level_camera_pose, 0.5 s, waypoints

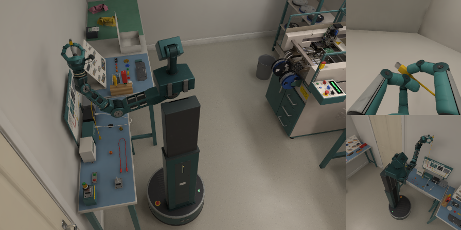R -546 850 1254, -30 -53 80, -28 84 46, 23, tips 0 24 112, 15 9 135, -16 9 136. Base. Camera 2606, -1 75 66, 100 1 0
R363712563470447580472584546023t500500500i500500500m500500500 B500500500

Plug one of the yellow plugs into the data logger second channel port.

R368715562479447582477584548020i470486464m531485462
